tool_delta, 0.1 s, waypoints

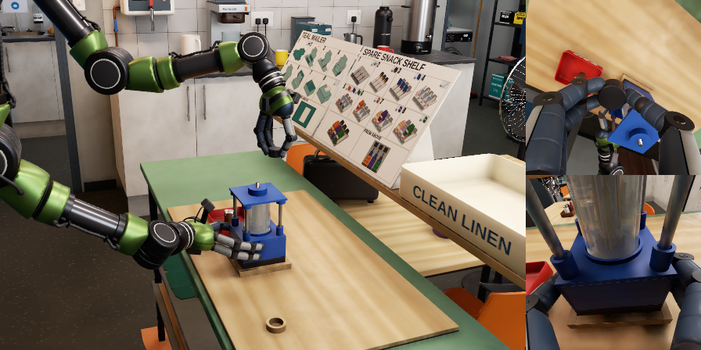R -29 574 1108, 91 26 33, 35 0 -94, 99, tips 0 -57 145, 12 59 147, -12 59 147. L 35 407 1250, 0 100 0, 71 0 -70, 21, tips 0 20 145, 12 -18 146, -12 -19 146. Base. Camera 644, 0 35 94, 100 -1 0

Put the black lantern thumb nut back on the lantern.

R498501491499501500522t500487500i500509500m500508500 L424540491501501481486t500489497i500507498m500513495 B500500500
